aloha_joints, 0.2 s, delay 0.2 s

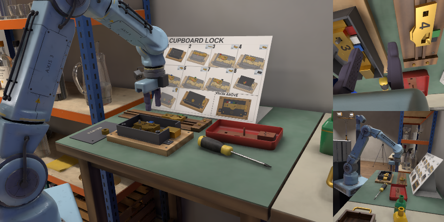R joints -16 21 10 102 -23 67 71, 494 191 85, 0 0 -100, 88 47 0, 39. Torso joints 385. Base. Camera 124 -684 375, 40 86 -32, 90 -44 -7
[-0.285, 0.372, 0.171, 1.778, -0.394, 1.171, 1.241, 0.55, 0.385, 0.000, 0.000, 0.000]

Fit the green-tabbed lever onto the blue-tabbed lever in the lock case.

[-0.327, 0.566, 0.154, 1.521, -0.440, 1.246, 1.235, 0.55, 0.385, 0.000, 0.000, 0.000]
